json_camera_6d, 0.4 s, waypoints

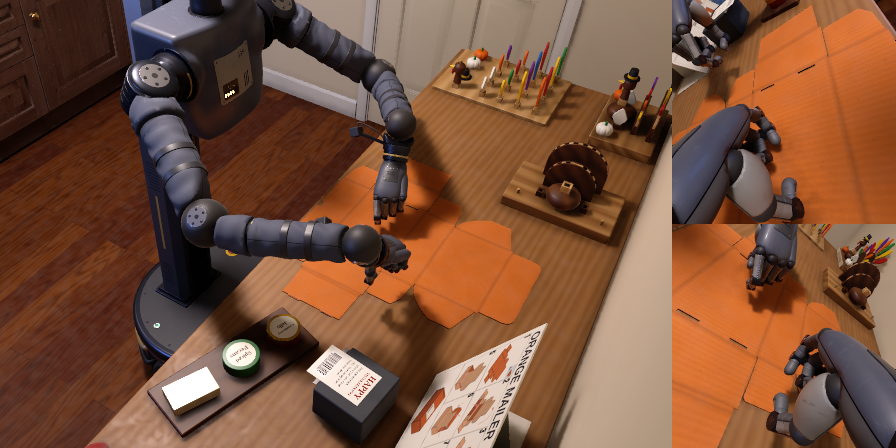R 91 104 1441, -2 69 73, 59 -58 56, 12, tips 17 28 106, 17 66 108, 6 44 74, -10 40 66, -22 39 60. L 105 -22 1646, -5 73 69, 19 -67 72, 26, tips 16 -18 106, 16 -75 108, 6 -44 75, -10 -40 66, -21 -39 60. Base. Camera 1118, 6 -73 -68
{"right": {"position": [0.091, 0.104, 1.441], "rotation": [-0.811, -0.438, 0.389, 0.585, -0.582, 0.565], "gripper": 0.012, "thumb": [0.017, 0.028, 0.106], "index": [0.017, 0.066, 0.108], "middle": [0.006, 0.044, 0.074], "ring": [-0.010, 0.040, 0.066], "little": [-0.022, 0.039, 0.060]}, "left": {"position": [0.105, -0.022, 1.646], "rotation": [-0.980, -0.170, 0.104, 0.192, -0.667, 0.720], "gripper": 0.026, "thumb": [0.016, -0.018, 0.106], "index": [0.016, -0.075, 0.108], "middle": [0.006, -0.044, 0.075], "ring": [-0.010, -0.040, 0.066], "little": [-0.021, -0.039, 0.060]}, "base": [0.000, 0.000, 0.000]}

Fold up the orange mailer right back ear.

{"right": {"position": [0.095, 0.134, 1.462], "rotation": [-0.848, -0.397, 0.351, 0.530, -0.621, 0.578], "gripper": 0.013, "thumb": [0.017, 0.027, 0.107], "index": [0.017, 0.067, 0.108], "middle": [0.006, 0.044, 0.074], "ring": [-0.010, 0.040, 0.066], "little": [-0.021, 0.039, 0.060]}, "left": {"position": [0.104, -0.007, 1.659], "rotation": [-0.980, -0.168, 0.104, 0.191, -0.666, 0.721], "gripper": 0.026, "thumb": [0.016, -0.018, 0.107], "index": [0.017, -0.076, 0.108], "middle": [0.006, -0.044, 0.075], "ring": [-0.010, -0.040, 0.066], "little": [-0.021, -0.040, 0.059]}, "base": [0.000, 0.000, 0.000]}
